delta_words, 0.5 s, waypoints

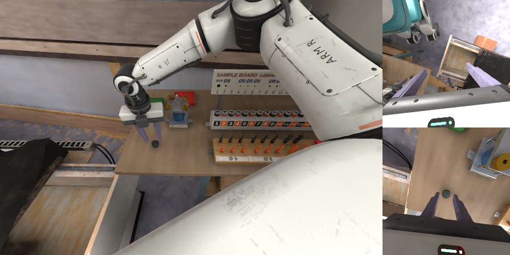R -157 431 303, 0 100 1, 99 0 15, 44. L -384 144 9, 0 100 0, -89 0 -45, 128. Base. Head -26 50. Camera 488, 0 77 64, 100 0 0

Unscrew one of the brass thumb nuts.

R right 30 up 60 away 30 cw 21 close 5 L near 1 B500500500
